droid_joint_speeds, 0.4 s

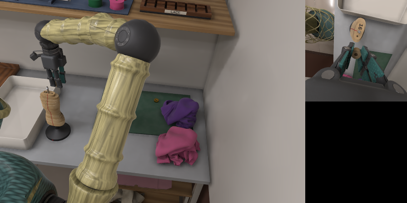R joints 146 14 52 104 -37 -68 -28, 620 68 340, 0 0 -100, 100 -3 0, 22. Torso joints 563. Base. Camera -204 -415 1058, 74 6 -67, 15 -99 8

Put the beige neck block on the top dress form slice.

[-0.01, -0.09, 0.03, -0.05, 0.04, 0.01, 0.03, 0.86, 0.000, 0.000, 0.000, 0.000]
